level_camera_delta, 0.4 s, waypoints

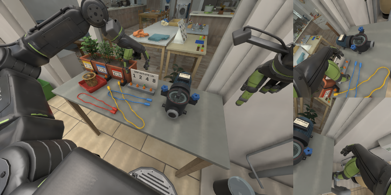R 317 223 227, 2 100 0, 73 -2 69, 70, tips 15 4 124, 23 89 125, 7 89 126, -10 40 66, -21 39 59. L -42 224 395, 0 100 0, -90 0 -44, 70, tips 15 -4 124, 24 -89 125, 6 -89 125, -10 -40 66, -21 -39 59. Base. Head 24 46. Camera 482, 0 72 69, 100 0 0

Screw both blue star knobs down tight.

done
